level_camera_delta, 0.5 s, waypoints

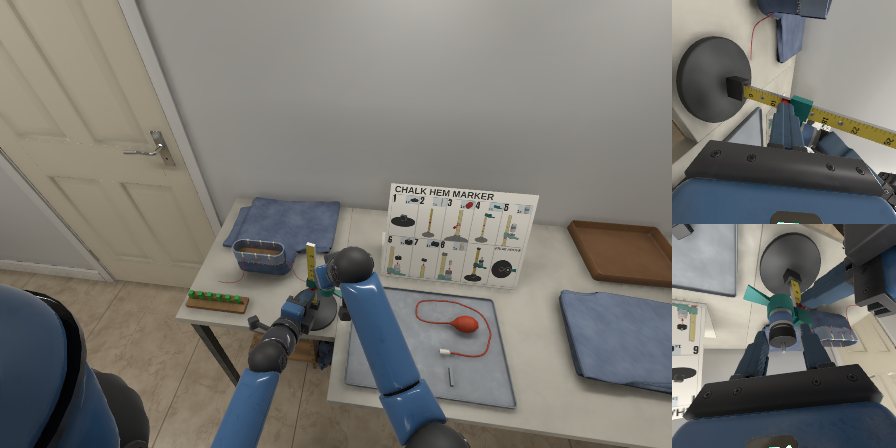R -19 676 460, -23 85 47, -93 -5 -36, 46. L -72 743 447, 30 36 89, 14 -93 33, 0. Base. Camera 1671, 0 72 69, 100 0 0

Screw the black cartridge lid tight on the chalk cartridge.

R504499504505394500500 L500500500 B500500500
